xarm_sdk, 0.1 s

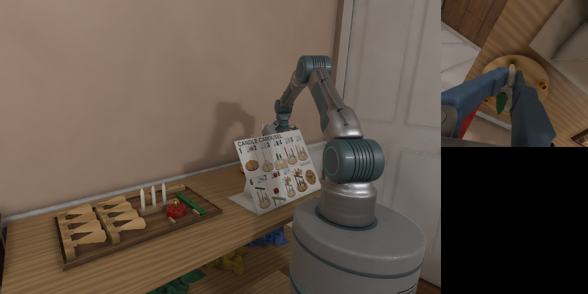R 614 -290 120, -1 0 -100, -44 90 1, 12. Base. Camera -388 686 507, 83 -49 -25, -51 -86 0
arm.set_servo_cartesian([614.5, -289.8, 119.8, 179.7, -0.3, -154.0])
arm.set_gripper_position(117)
base.move(0.0, 0.0, 0.0)

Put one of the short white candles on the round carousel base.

arm.set_servo_cartesian([613.7, -289.2, 115.3, 180.2, -0.5, -154.0])
arm.set_gripper_position(4)
